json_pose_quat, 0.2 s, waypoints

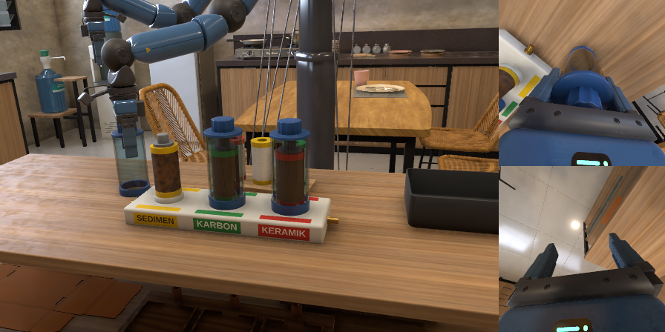R 620 -150 294, 0 0 -100, 0 100 0, 94. L 616 345 116, 0 0 -100, -5 -100 0, 78. Base. Camera 733 1419 409, -35 -88 -32, -92 39 -4
{"right": {"position": [0.620, -0.150, 0.294], "rotation": [0.000, 0.000, 1.000, 0.000], "gripper": 0.094}, "left": {"position": [0.616, 0.345, 0.116], "rotation": [0.000, -1.000, 0.024, -0.001], "gripper": 0.078}, "base": [0.000, 0.000, 0.000]}

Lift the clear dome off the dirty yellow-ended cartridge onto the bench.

{"left": {"position": [0.615, 0.346, 0.115], "gripper": 0.094}}
